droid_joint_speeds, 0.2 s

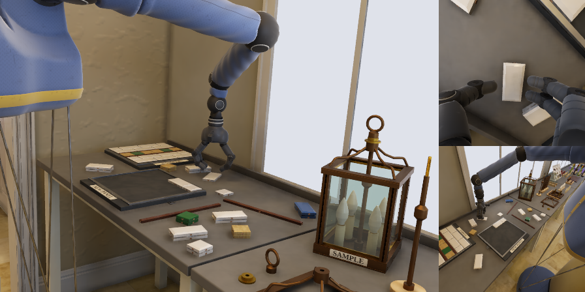R joints 80 29 -109 81 -65 -5 36, 819 -186 44, 0 0 -100, -28 96 0, 54, tips 0 -39 163, 15 37 164, -15 37 164. Torso joints 864. Base. Camera -725 -1179 553, 83 52 -22, 54 -84 6

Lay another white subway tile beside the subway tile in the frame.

[-0.02, -0.06, 0.00, -0.13, 0.02, 0.03, -0.05, 0.65, 0.000, 0.000, 0.000, 0.000, 0.000, 0.000, 0.000, 0.000, 0.000, 0.000, 0.000, 0.000, 0.00]
